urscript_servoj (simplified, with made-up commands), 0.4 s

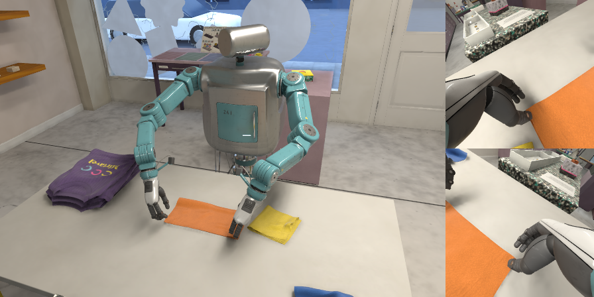R joints 81 18 -77 48 78 -55 26, 664 -118 857, -25 26 -93, 97 15 -21, 27, tips 15 26 125, 21 68 126, 4 68 125. L joints 73 21 -56 50 64 -62 24, 668 159 859, -22 -32 -92, -97 7 21, 30, tips 15 -24 124, 21 -69 125, 4 -70 126. Torso joints 277. Base. Camera 1458 420 1618, -82 -31 -48, -33 94 -4
right: servoj([1.4179, 0.3196, -1.3484, 0.8419, 1.3689, -0.9677, 0.4453])
right: rq_move(182)
right: set_thumb([0.015, 0.026, 0.125])
right: set_index([0.021, 0.068, 0.126])
right: set_middle([0.004, 0.068, 0.125])
left: servoj([1.2715, 0.3605, -0.9789, 0.8809, 1.1229, -1.0883, 0.4241])
left: rq_move(175)
left: set_thumb([0.015, -0.024, 0.124])
left: set_index([0.021, -0.069, 0.125])
left: set_middle([0.004, -0.070, 0.126])
set_torso([0.277])
set_base([0.000, 0.000, 0.0000])

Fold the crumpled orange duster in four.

right: servoj([1.4552, 0.4591, -1.4312, 1.1378, 1.2485, -0.8972, 0.4876])
right: rq_move(181)
right: set_thumb([0.015, 0.025, 0.125])
right: set_middle([0.004, 0.069, 0.125])
left: servoj([1.2660, 0.5265, -1.0503, 1.1922, 0.9723, -1.0644, 0.6397])
left: rq_move(159)
left: set_thumb([0.015, -0.022, 0.124])
left: set_index([0.021, -0.072, 0.125])
left: set_middle([0.004, -0.073, 0.126])
